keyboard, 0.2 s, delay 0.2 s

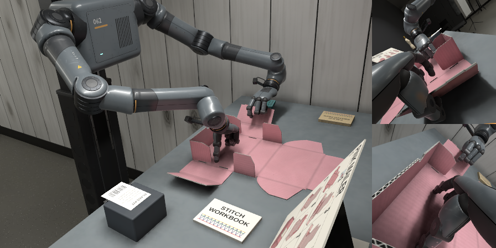R 87 613 1056, 1 100 1, 54 -2 84, 73, tips 17 -16 120, 29 104 124, 6 44 75, -13 40 67. L 228 589 1243, -23 91 -34, 50 41 76, 28, tips 17 -16 108, 27 -76 109, 6 -44 75, -13 -40 67. Base. Camera 627, -4 43 90, 100 8 0

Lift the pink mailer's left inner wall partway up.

R> x15 L> a15 r21 s16 i3 l2 x1
